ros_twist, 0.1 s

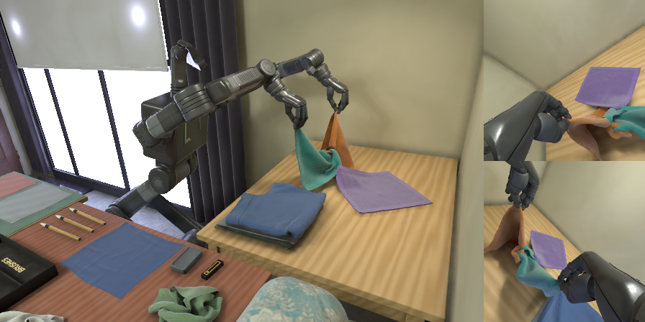R 572 -25 1041, 5 0 -100, 100 6 5, 0, tips 16 47 121, 21 58 127, 3 54 125, -13 49 122, -28 50 109. L 680 193 1042, 0 0 -100, -100 2 0, 0, tips 15 -47 121, 22 -57 126, 3 -53 124, -12 -49 122, -27 -51 109. Base. Camera 877 -1158 1413, -39 83 -40, 91 40 -7

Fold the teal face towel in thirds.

right_twist: {linear: {x: -0.110, y: 0.154, z: 0.002}, angular: {x: 0.00, y: 0.05, z: 0.14}}
right_gripper: {position: 0.000}
right_thumb: {thumb_x: 0.000, thumb_y: 0.000, thumb_z: 0.000}
right_index: {index_x: 0.000, index_y: 0.000, index_z: 0.000}
right_middle: {middle_x: 0.000, middle_y: 0.000, middle_z: 0.000}
right_ring: {ring_x: 0.000, ring_y: 0.000, ring_z: 0.000}
right_little: {little_x: 0.000, little_y: 0.000, little_z: 0.000}
left_twist: {linear: {x: 0.013, y: 0.076, z: 0.003}, angular: {x: 0.00, y: -0.06, z: 0.06}}
left_gripper: {position: 0.000}
left_thumb: {thumb_x: 0.000, thumb_y: 0.000, thumb_z: 0.000}
left_index: {index_x: 0.000, index_y: 0.000, index_z: 0.000}
left_middle: {middle_x: 0.000, middle_y: 0.000, middle_z: 0.000}
left_ring: {ring_x: 0.000, ring_y: 0.000, ring_z: 0.000}
left_little: {little_x: 0.000, little_y: 0.000, little_z: 0.000}
cmd_vel: {linear: {x: 0.000, y: 0.000}, angular: {z: 0.00}}
